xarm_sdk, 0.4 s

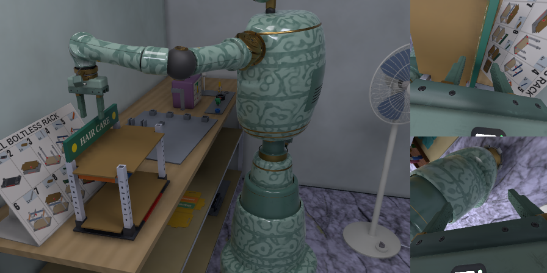R 77 -342 599, 0 49 -87, 1 -87 -49, 110. L 372 652 1130, 1 1 -100, 96 28 1, 50. Base. Camera -496 1437 1566, 46 -78 -42, -87 -50 -2
right.set_servo_cartesian([77.2, -341.9, 599.4, -150.4, 0.1, 0.4])
right.set_gripper_position(850)
left.set_servo_cartesian([372.3, 651.6, 1130.5, 179.3, -0.2, 106.4])
left.set_gripper_position(389)
base.move(0.0, 0.0, 0.0)

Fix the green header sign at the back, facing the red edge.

right.set_servo_cartesian([77.1, -342.0, 599.3, -150.4, 0.1, 0.4])
left.set_servo_cartesian([357.2, 604.3, 1192.3, 179.5, -0.3, 106.4])
base.move(-0.1, 0.1, 0.0)
